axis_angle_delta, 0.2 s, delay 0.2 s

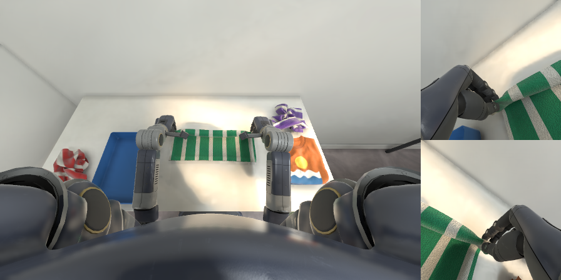R 452 -209 87, 19 -1 -98, 98 -6 19, 0, tips 16 37 125, 23 52 126, 5 53 126, -12 47 122, -28 49 109. L 460 178 86, 19 0 -98, -98 -1 -19, 1, tips 14 -37 126, 20 -53 126, 3 -53 127, -13 -47 122, -28 -49 109. Base. Head 0 62. Camera 97 0 666, 47 0 -88, 0 -100 0

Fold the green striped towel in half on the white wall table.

right position: -4.3 0.2 -1.7; rotation: -0.09 -1.00 0.00 4.9; gripper: 0.0; thumb: 0.1 2.0 -0.7; index: -0.2 -1.3 -0.5; middle: 0.0 -0.7 -0.3; ring: 0.0 0.1 0.0; little: 0.0 0.1 0.0
left position: -4.3 0.1 -1.7; rotation: 0.05 -1.00 0.00 4.7; gripper: 0.0; thumb: 0.4 -2.6 -1.0; index: -0.1 1.5 -0.6; middle: 0.1 0.9 -0.4; ring: 0.0 0.0 0.0; little: 0.0 0.0 0.0
base: 0.0 0.0 0.0
